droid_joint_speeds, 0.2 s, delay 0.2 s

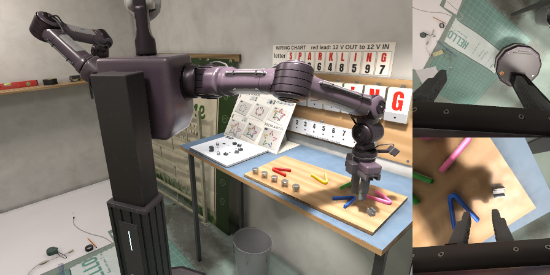R joints 77 117 -102 79 -68 10 -66, 131 -712 75, 0 0 -100, -88 -47 0, 33. L joints 16 135 -17 114 -73 41 107, 327 462 331, 0 0 -100, 0 -100 0, 110. Torso joints 797. Base. Camera -777 -601 571, 86 40 -33, 40 -91 -5

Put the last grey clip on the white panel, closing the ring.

[-0.03, -0.14, -0.16, -0.31, 0.12, 0.17, -0.12, 0.70, 0.00, 0.00, 0.00, 0.00, 0.00, 0.00, 0.00, 0.00, 0.000, 0.000, 0.000, 0.00]
